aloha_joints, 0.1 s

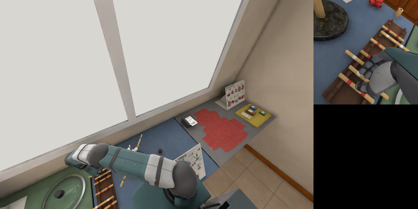R joints -48 81 51 67 -134, 463 391 69, 40 -21 -89, -91 -15 -38, 18, tips 16 30 124, 24 63 125, 6 64 125. Torso joints 768. Base. Camera 13 134 966, 65 -35 -67, -48 -88 0
[-0.833, 1.418, 0.894, 1.178, -2.332, 0.19, 0.016, 0.030, 0.124, 0.024, 0.063, 0.125, 0.006, 0.064, 0.125, 0.768, 0.000, 0.000, 0.000]

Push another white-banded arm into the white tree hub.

[-0.918, 1.387, 0.948, 1.004, -2.265, 0.19, 0.016, 0.031, 0.124, 0.024, 0.064, 0.125, 0.006, 0.064, 0.125, 0.768, 0.000, 0.000, 0.000]
